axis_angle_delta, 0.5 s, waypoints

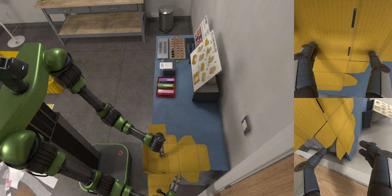R 683 -228 873, 38 80 -47, 21 42 88, 82, tips 0 -51 145, 12 49 147, -12 49 147. L 591 29 817, 12 -1 -99, 0 100 -1, 126, tips 0 76 145, 12 -74 146, -12 -75 146. Base. Camera 620 -424 2155, -10 54 -83, 100 4 -9

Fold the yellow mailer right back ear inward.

right position: 0.6 0.1 -0.3; rotation: -0.85 -0.17 -0.49 0.4; gripper: 8.3; thumb: 0.0 0.0 -0.1; index: 0.0 0.0 0.0; middle: 0.0 0.0 0.0
left position: -0.4 0.4 -0.8; rotation: 0.97 -0.08 -0.22 1.5; gripper: 11.8; thumb: 0.0 -0.2 0.2; index: 0.0 2.0 0.5; middle: 0.0 0.1 0.0
base: 0.0 0.0 0.0
